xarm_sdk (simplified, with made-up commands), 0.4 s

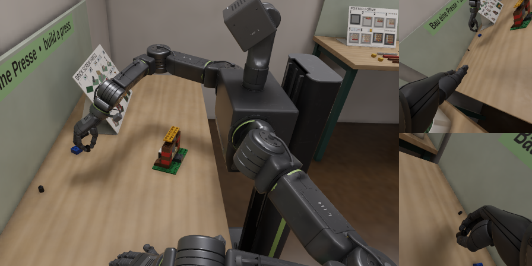R 553 -71 137, 2 0 -100, 89 45 1, 9, tips 13 29 104, 20 50 105, 6 51 105, -9 36 47, -18 35 43. L 309 440 203, 0 0 -100, -82 57 0, 27, tips 55 -82 64, 20 -118 84, 4 -125 90, -15 -114 89, -34 -91 82. Base. Camera 280 715 737, -10 -82 -56, -99 7 8
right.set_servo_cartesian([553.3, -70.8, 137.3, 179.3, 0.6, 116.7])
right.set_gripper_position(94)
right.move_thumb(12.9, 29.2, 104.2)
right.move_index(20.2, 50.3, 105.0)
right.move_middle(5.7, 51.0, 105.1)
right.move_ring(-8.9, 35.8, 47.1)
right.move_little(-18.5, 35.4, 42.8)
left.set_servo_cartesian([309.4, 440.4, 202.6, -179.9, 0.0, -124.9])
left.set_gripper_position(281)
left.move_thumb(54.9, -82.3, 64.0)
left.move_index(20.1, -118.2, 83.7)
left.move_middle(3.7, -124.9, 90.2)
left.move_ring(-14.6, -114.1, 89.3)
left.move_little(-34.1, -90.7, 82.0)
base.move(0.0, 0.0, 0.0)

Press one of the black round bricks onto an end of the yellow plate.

right.set_gripper_position(0)
right.move_thumb(13.0, 38.5, 101.3)
right.move_index(19.5, 46.7, 103.9)
right.move_middle(5.3, 45.7, 103.0)
right.move_ring(-9.1, 36.0, 46.8)
right.move_little(-18.2, 35.5, 42.9)
left.set_servo_cartesian([309.3, 440.4, 202.7, -179.9, 0.0, -124.9])
left.set_gripper_position(0)
left.move_thumb(40.3, -60.8, 74.3)
left.move_index(14.0, -58.2, 108.0)
left.move_middle(3.7, -49.8, 93.5)
left.move_ring(-11.2, -57.9, 97.2)
left.move_little(-29.3, -69.4, 87.4)
